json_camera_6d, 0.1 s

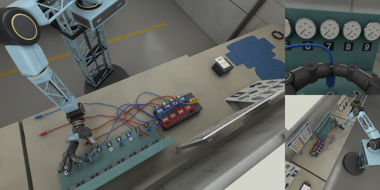R -285 327 690, 37 85 -39, -93 30 -21, 0, tips 0 -14 158, 30 103 173, 0 9 161, -30 92 177. Base. Camera 907, 6 -44 -89
{"arm": {"position": [-0.285, 0.327, 0.690], "rotation": [0.064, -0.439, -0.896, -0.929, 0.302, -0.214], "gripper": 0.000, "thumb": [0.000, -0.014, 0.158], "index": [0.030, 0.103, 0.173], "middle": [0.000, 0.009, 0.161], "ring": [-0.030, 0.092, 0.177]}, "base": [0.000, 0.000, 0.000]}

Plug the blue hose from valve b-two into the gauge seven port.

{"arm": {"position": [-0.286, 0.331, 0.697], "rotation": [0.064, -0.423, -0.904, -0.929, 0.305, -0.208], "gripper": 0.000, "thumb": [0.000, -0.004, 0.152], "index": [0.030, 0.097, 0.176], "middle": [0.000, -0.009, 0.149], "ring": [-0.030, 0.094, 0.177]}, "base": [0.000, 0.000, 0.000]}
